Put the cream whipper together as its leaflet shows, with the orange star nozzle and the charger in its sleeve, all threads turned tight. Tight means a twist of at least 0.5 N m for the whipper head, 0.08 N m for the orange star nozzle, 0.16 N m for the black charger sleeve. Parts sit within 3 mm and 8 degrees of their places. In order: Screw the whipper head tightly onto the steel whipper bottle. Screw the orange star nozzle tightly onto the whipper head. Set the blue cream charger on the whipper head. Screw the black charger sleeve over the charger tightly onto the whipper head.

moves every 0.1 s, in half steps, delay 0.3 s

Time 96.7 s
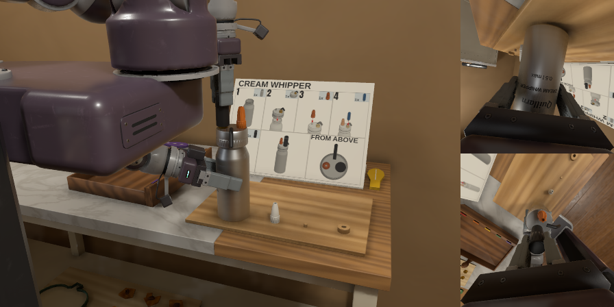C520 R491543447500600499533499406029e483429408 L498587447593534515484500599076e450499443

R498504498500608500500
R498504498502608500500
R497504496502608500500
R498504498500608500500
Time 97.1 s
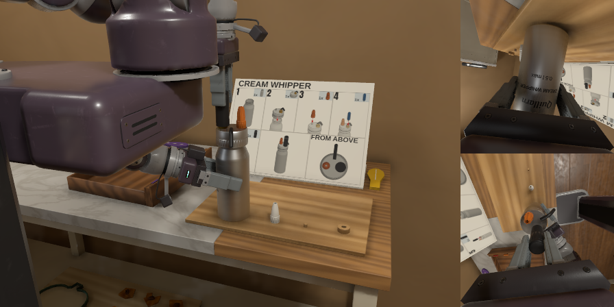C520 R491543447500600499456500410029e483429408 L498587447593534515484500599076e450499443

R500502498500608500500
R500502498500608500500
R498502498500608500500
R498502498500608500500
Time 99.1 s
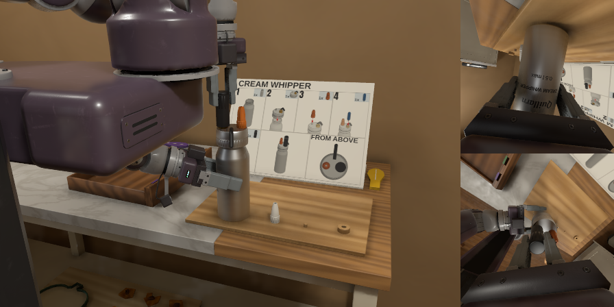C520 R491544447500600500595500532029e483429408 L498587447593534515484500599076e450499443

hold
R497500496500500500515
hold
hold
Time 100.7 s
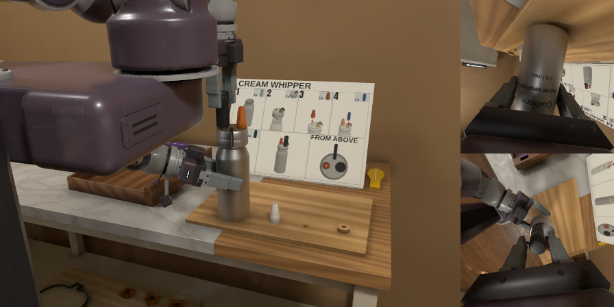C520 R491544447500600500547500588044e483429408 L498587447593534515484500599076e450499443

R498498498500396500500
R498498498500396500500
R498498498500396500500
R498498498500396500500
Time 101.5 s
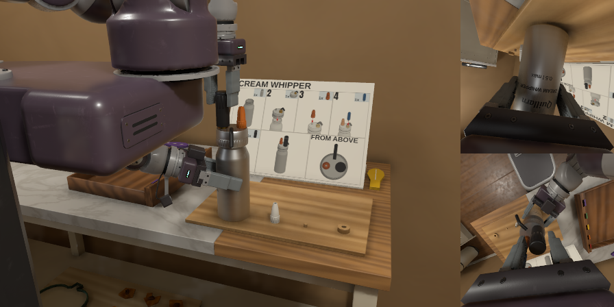C520 R491544447500600500413500550044e483429408 L498587447593534515484500599076e450499443

R498498498500396498500
R498498498500396498500
R498498498500396500500
R498498498500396500500
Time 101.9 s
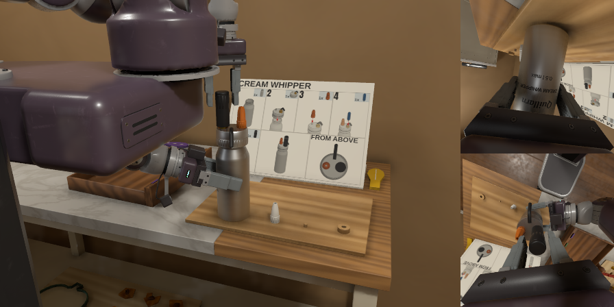C520 R491544447500600500403499475044e483429408 L498587447593534515484500599076e450499443

R498498498502396500500
R498498498502396500500
R498498498500396500500
R498498498500400500500
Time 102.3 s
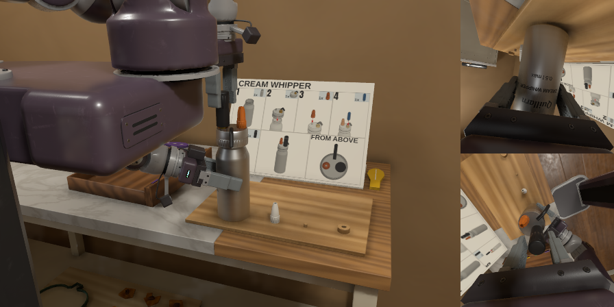C520 R491544447500600500457500410044e483429408 L498587447593534515484500599076e450499443

R498498498500422500500
R500498498500448498500
R498500498500474498500
R498500498500492500500
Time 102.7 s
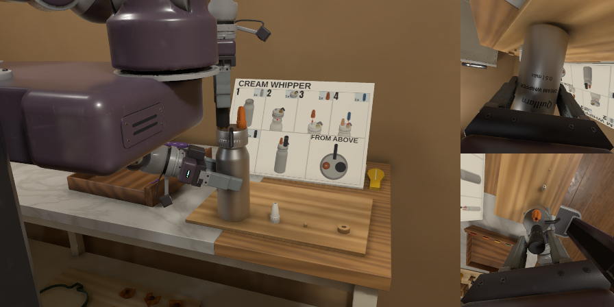C520 R491544447500600500525500403044e483429408 L498587447593534515484500599076e450499443

hold
R498498500502500500460
R498498500502500500460
R498498498500500500471
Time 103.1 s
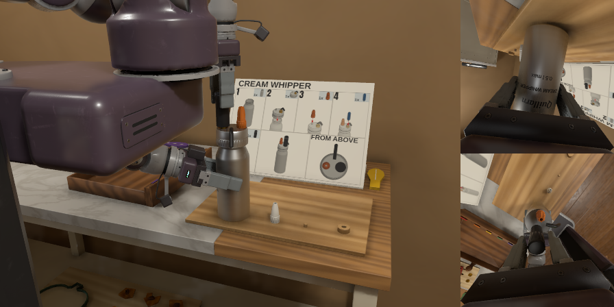C520 R491544447500600499537499407044e483429408 L498587447593534515484500599076e450499443

hold
R497498496500504500500
R497498496500524500500
R498498498500550500500
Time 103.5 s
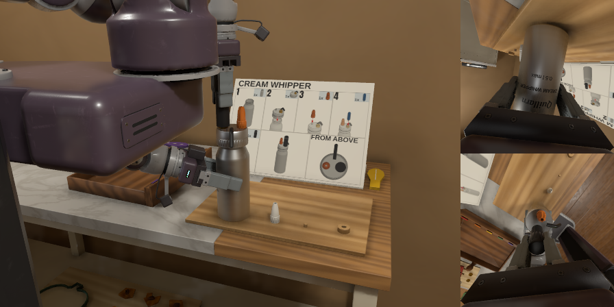C520 R491544447500600500537500407029e483429408 L498587447593534515484500599076e450499443

R498498498500576500500
R498498498500594500500
R498498498500602500500
R498498498500604500500
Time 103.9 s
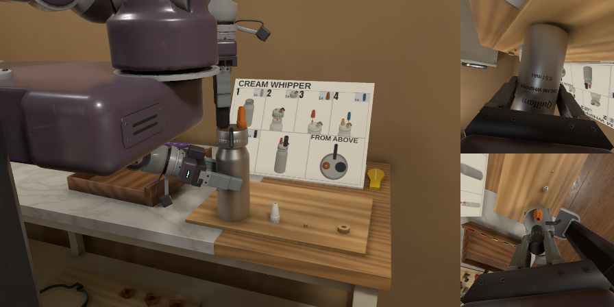C520 R491544447500600500503500400029e483429408 L498587447593534515484500599076e450499443

R498498498500604500500
R498498498500604500500
R498498498500604500500
R497498496500604500500
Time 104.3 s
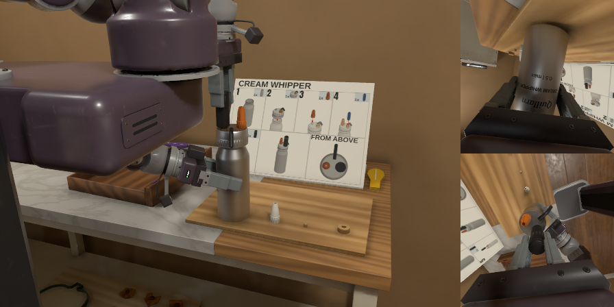C520 R491544447500600500433500425029e483429408 L498587447593534515484500599076e450499443

R497498496500604500500
R498498498500604500500
R498498498500604500500
R498498498500606500500
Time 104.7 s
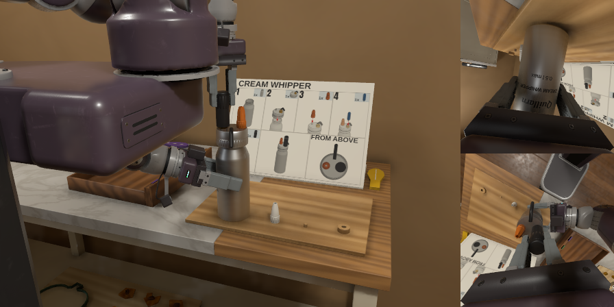C520 R491544447500600500401500483029e483429408 L498587447593534515484500599076e450499443

R497498496500606500500
R497498496500604500500
R498498498500604500500
R498498498500604500500
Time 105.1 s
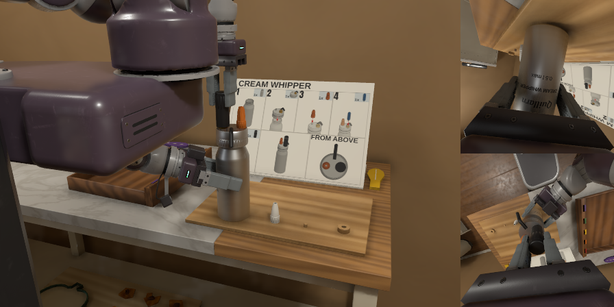C520 R491544447500600500424500565029e483429408 L498587447593534515484500599076e450499443

R498498498500604500500
R497498496500604500500
R497498496500606500500
R498498498500606500500
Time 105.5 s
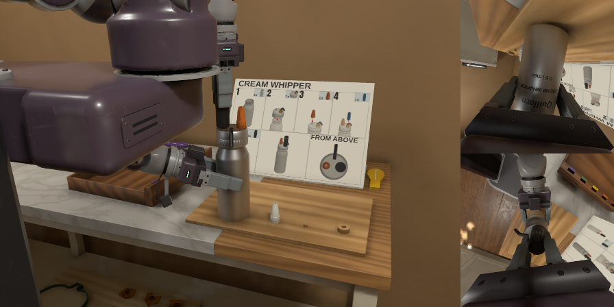C520 R491544447500600500490500600029e483429408 L498587447593534515484500599076e450499443

R498498498500604500500
R498498498500604500500
R497498496500604500500
R497498496500600500500
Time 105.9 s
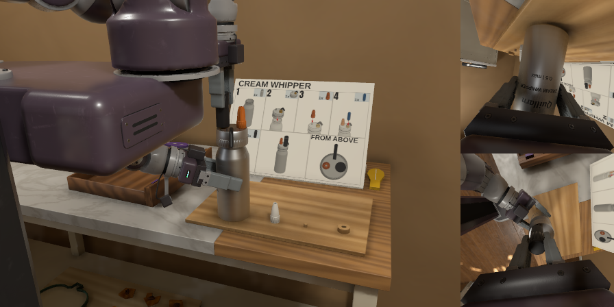C520 R491544447500600500556500583029e483429408 L498587447593534515484500599076e450499443

R498498498500578500500
R498498498500554500500
R498498498500528500500
hold
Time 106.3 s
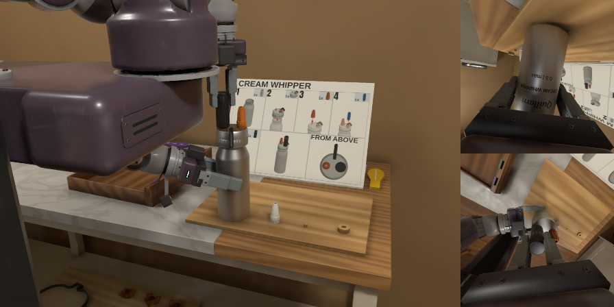C520 R491544447500600500597500524029e483429408 L498587447593534515484500599076e450499443

hold
R498498498500500500516
hold
hold
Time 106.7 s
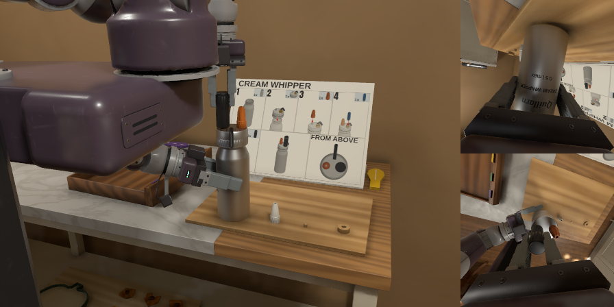C520 R491544447500600500600500507029e483429408 L498587447593534515484500599076e450499443

hold
R498498498500496500500
R498498498500476500500
R498498498500452500500
R498498498500424500500
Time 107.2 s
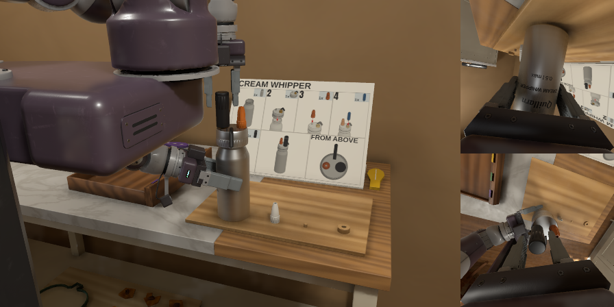C520 R491544447500600500600500507045e483429408 L498587447593534515484500599076e450499443

R498498498500406500500
R500498498500398500500
R500498498500396500500
R498498498500396500500
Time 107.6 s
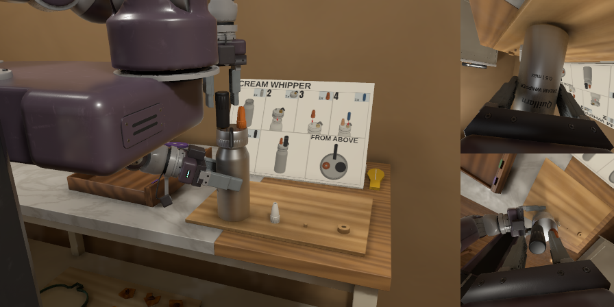C520 R491544447500600500588500548045e483429408 L498587447593534515484500599076e450499443

R498498498500396500500
R498498498500394500500
R498498498500396500500
R498498498500396500500
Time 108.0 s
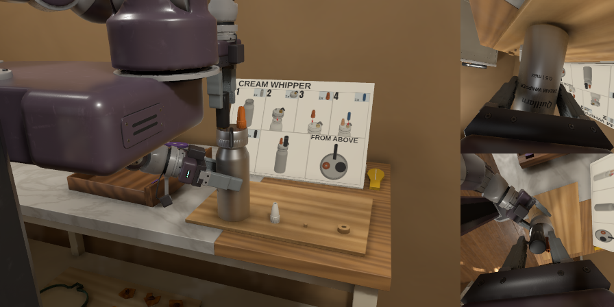C520 R491544447500600499539501592045e483429408 L498587447593534515484500599076e450499443

R498498498500396500500
R498498498500396500500
R498498498500396500500
R498500498500396500500
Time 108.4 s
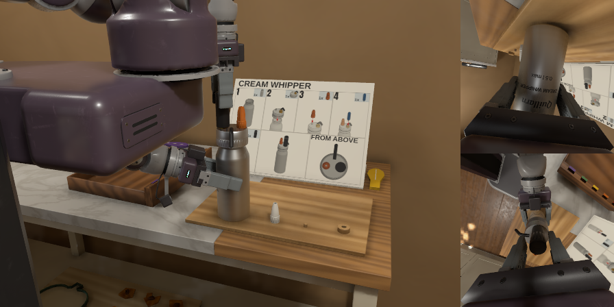C520 R491544447500600499463501593045e483429408 L498587447593534515484500599076e450499443

R498500498500396500500
R498498498500396500500
R498498498500396500500
R500498498500396500500
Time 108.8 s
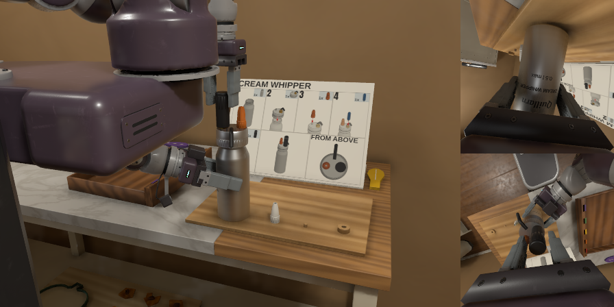C520 R491544447500600500409500541045e483429408 L498587447593534515484500599076e450499443

R500498498500394500500
R498498500502394500500
R498498500502396500500
R498498498500396498500
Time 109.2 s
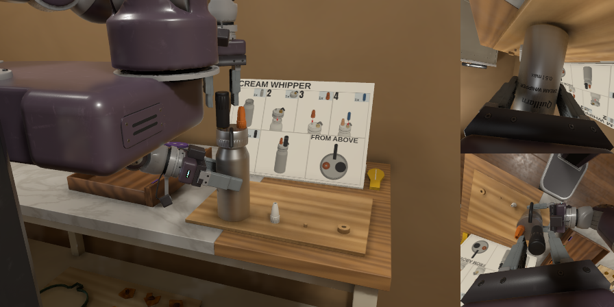C520 R491544447500600499406500466045e483429408 L498587447593534515484500599076e450499443

R498498498500396498500
R498498498500396500500
R498498498500400500500
R498498498500422500500
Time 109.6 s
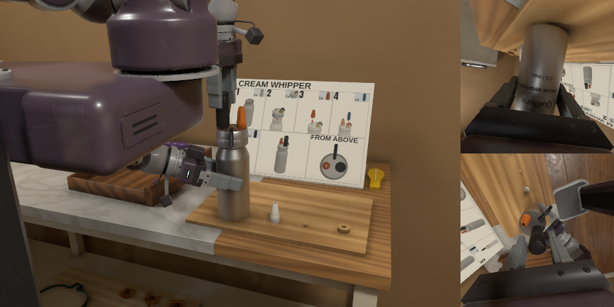C520 R491544447500600500457500410045e483429408 L498587447593534515484500599076e450499443

R498498498500448500500
R498498498502474500500
hold
R498498498500500500500
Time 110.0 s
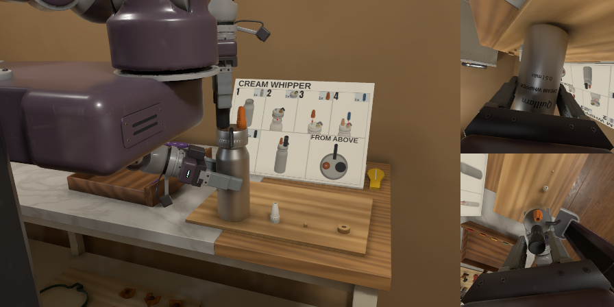C520 R491544447500600499525499403045e483429408 L498587447593534515484500599076e450499443

R498498498500500500460
R498500498500500500460
R500500498500500500467
hold
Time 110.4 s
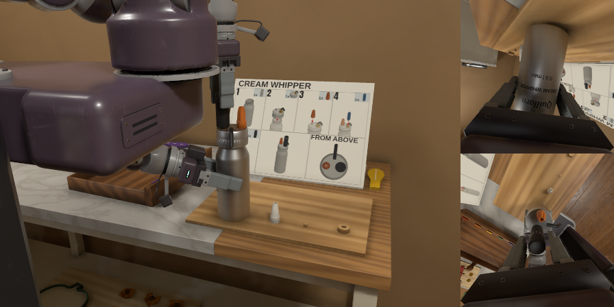C520 R491544447500600500536500407045e483429408 L498587447593534515484500599076e450499443

R497500496500504500500
R497500496500524500500
R498500498500548500500
R500500498500576500500
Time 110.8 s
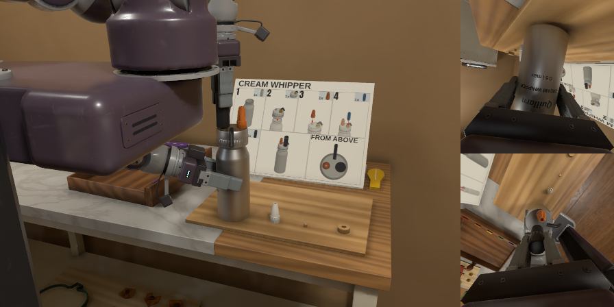C520 R491544447500600500537500407029e483429408 L498587447593534515484500599076e450499443

R498500498500594500500
R497500496500602500500
R498500498500604500500
R500500498500604500500
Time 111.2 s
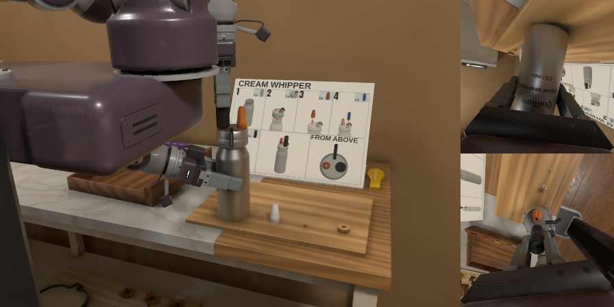C520 R491544447500600500504500400029e483429408 L498587447593534515484500599076e450499443

R500500498500606500500
R497500496500604500500
R497500496500604500500
R498500498500604500500
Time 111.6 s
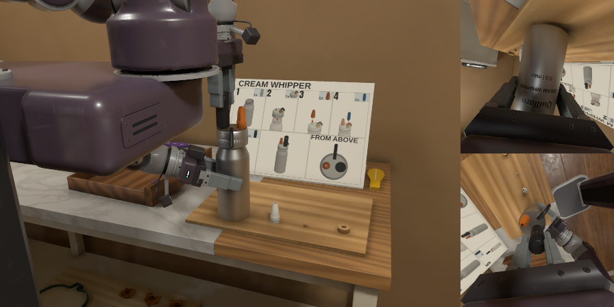C520 R491544447500600500434500425029e483429408 L498587447593534515484500599076e450499443

R500500498500604502500
R498500498500604502500
R497500496500606500500
R498500498500606500500
